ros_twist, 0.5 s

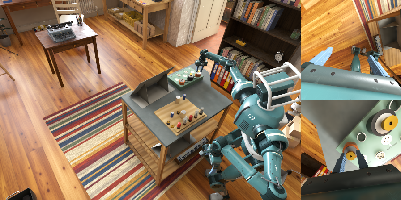R 238 -783 113, 0 0 -100, 100 9 0, 33. L 366 271 208, 0 0 -100, 0 -100 0, 110. Base. Camera 770 847 1282, -3 -71 -70, -100 -1 5

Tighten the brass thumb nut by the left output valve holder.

right_twist: {linear: {x: -0.001, y: 0.000, z: -0.001}, angular: {x: -0.01, y: -0.01, z: 2.02}}
right_gripper: {position: 0.033}
left_twist: {linear: {x: 0.000, y: 0.000, z: 0.000}, angular: {x: 0.00, y: 0.00, z: 0.00}}
left_gripper: {position: 0.110}
cmd_vel: {linear: {x: 0.000, y: 0.000}, angular: {z: 0.000}}
